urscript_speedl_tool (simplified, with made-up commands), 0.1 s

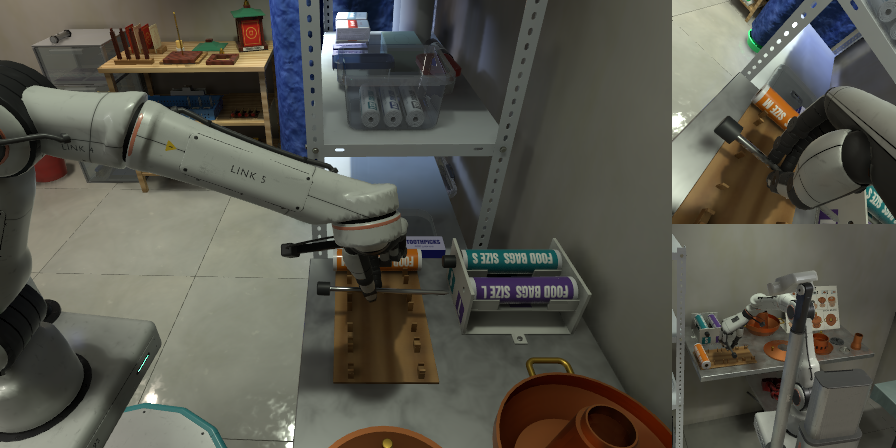R 56 571 584, 17 99 0, 2 0 100, 5, tips 22 52 177, 34 79 178, 9 78 178, -14 61 80, -31 60 72. Base. Camera 653, -1 59 81, 100 1 0

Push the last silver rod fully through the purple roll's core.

speedl(in_tool([-0.061, 0.003, 0.021, -0.01, -0.07, -0.18]), a=5)
rq_move(255)
set_thumb([0.000, 0.000, 0.000])
set_index([0.000, 0.000, 0.000])
set_middle([0.000, 0.000, 0.000])
set_ring([0.000, 0.000, 0.000])
set_little([0.000, 0.000, 0.000])
set_base([0.000, 0.000, 0.00])
